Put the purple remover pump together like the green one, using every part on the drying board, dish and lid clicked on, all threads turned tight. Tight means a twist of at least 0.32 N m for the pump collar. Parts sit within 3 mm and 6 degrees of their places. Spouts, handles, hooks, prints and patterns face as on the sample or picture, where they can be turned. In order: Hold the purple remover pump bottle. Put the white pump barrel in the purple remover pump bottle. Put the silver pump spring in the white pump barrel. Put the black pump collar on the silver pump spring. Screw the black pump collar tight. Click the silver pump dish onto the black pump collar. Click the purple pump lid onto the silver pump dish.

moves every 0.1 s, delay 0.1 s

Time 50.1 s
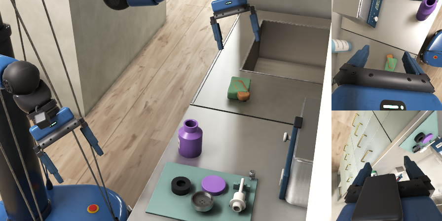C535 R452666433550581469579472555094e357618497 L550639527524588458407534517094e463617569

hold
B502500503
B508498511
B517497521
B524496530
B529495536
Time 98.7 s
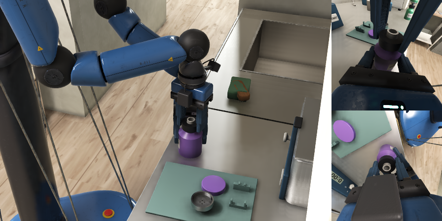C535 R515673480500600499415501552046e436621469 L515684478496530405400500504063e458622564

hold
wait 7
R500500499500502500520
hold
hold
hold
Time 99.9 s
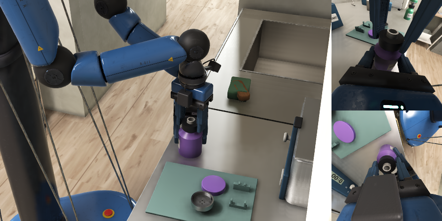C535 R515673480500600499415501553057e436621469 L515684478496531405400500504063e458622563

R500500500
hold
hold
hold
R500494499500499499500
R500487497500497499500
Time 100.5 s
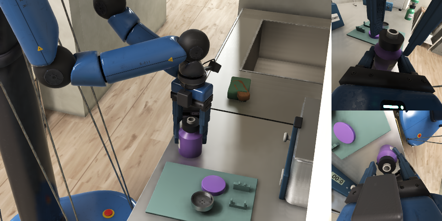C535 R515673480500600499416501554066e436621469 L515684478497530405400500503063e457622564

R500485490498491500500
R500487483496485499500
R500491481495483499500
R500495481495482499500
R500499481495482499500
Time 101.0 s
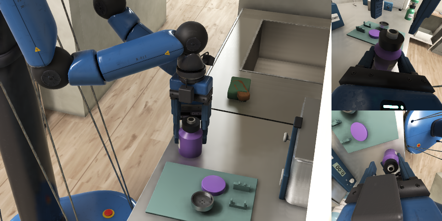C535 R515666473503600493406505533066e435622468 L515684478497531405400500503063e457622564

R500501480495482499500
R501503481496482498500
R501505481496482498500
R500507481495482499500
R501507481495483499500
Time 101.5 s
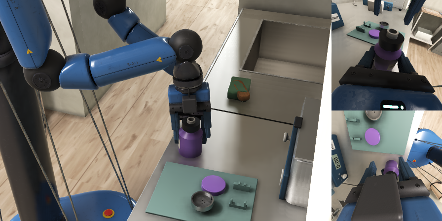C535 R515668462509599487400509497066e431622467 L515684478497531405400500503063e457622564

R501507481495483499500
R500506482495482498500
R500506482495482498500
R501506482495482499500
R501507482495482499500
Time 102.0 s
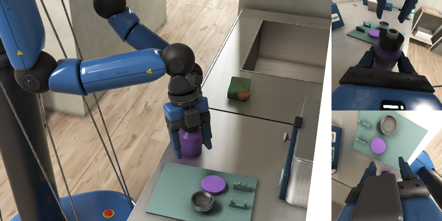C535 R515671451517597483408510463066e426623466 L515684478497531405400500503063e457622564

R501507482496482498500
R501506482496482498500
R501506482495482499500
R501507482495483499500
R501507482495483498500
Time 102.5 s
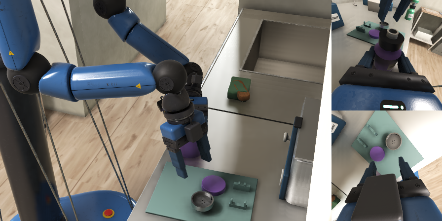C535 R516675441526595482426508433066e422623466 L515684478497531405400500503063e457622564

R500506482495482498500
R500506482495482499500
R501507483495482499500
R501506484496483499500
R500505487497487499500
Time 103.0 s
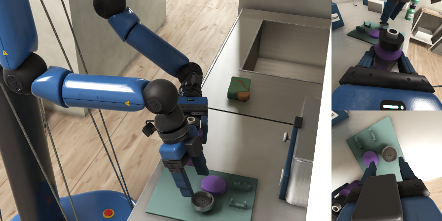C535 R516679432535592484454502411066e420623466 L515684478497531405400500503063e457622564

R500503491497491499500
R500501495498495499500
hold
hold
R501500500
hold
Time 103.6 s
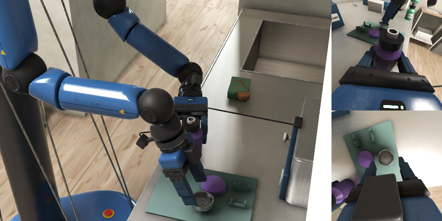C535 R517680428538591485464500407066e420623466 L515684478497531405400500503063e457622564

hold
R502504500
R504508499500499501500
R506512499
R507515498
R506513498
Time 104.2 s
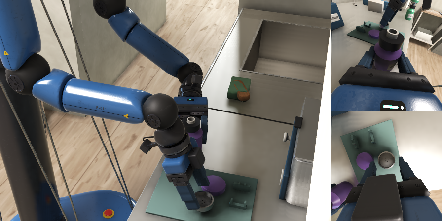C535 R518684428537592486465500406066e422623465 L515684478497531405400500503063e457622564

R504509499
R502505500
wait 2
R500500499500500500460
R500500499500500500460
R500500500500500500460
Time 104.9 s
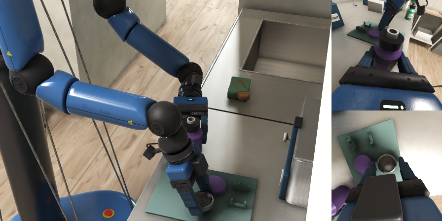C535 R520688427537592486465500406066e424623464 L515684478497531405400500503063e457622564

hold
R500500500500500500460
R500500500500500500490
R500500500500500500490
R500500500500500500490
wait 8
R501493500
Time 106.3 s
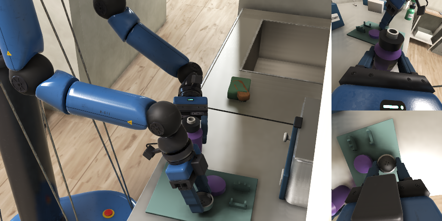C535 R520688427537592486465499406050e424623464 L515684478497531405400500503063e457622564

R500485502
R499478513500497500500
R498473526501494500500
R497473538501492500500
R496476546500491500500
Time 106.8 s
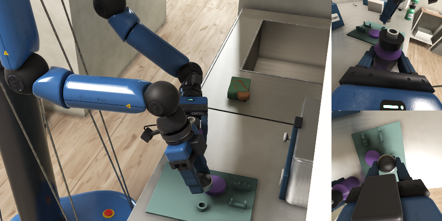C535 R519677436538592488471500404050e421623465 L515684478497531405400500503063e457622564

R496479549500490500500
R496481550501490500500
R496481551501490500500
R496481550500490501500
R496482547500490501500
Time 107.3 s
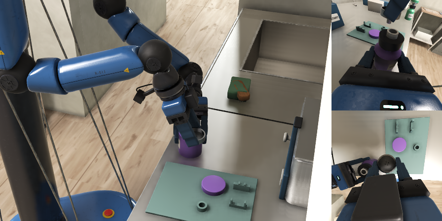C535 R516665463540592495489499401050e414623466 L515684478497531405400500503063e457622564

R497484542501491500500
R499493529501494500500
R500502514
R500504505501499500500
R500503502
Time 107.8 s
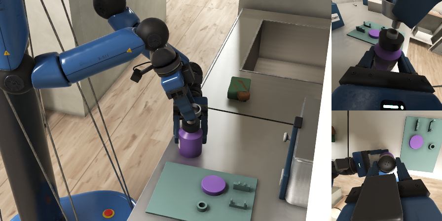C535 R515661479540592500500500400050e415623466 L515684478497531405400500503063e457622564

hold
hold
hold
R502500500499500500500
R503500501
R502502501
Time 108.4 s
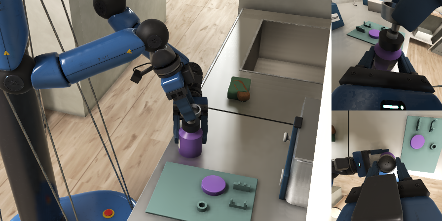C535 R515661480540592500500500400050e415623466 L515684478497531405400500503063e457622564

R501505500
R500504499
hold
hold
hold
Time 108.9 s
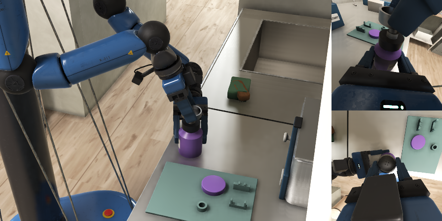C535 R515663480540592500500499400050e415623466 L515684478497531405400500503063e457622564

R500504500
R500509500
R500512500
R500513500
R500517499500500501500
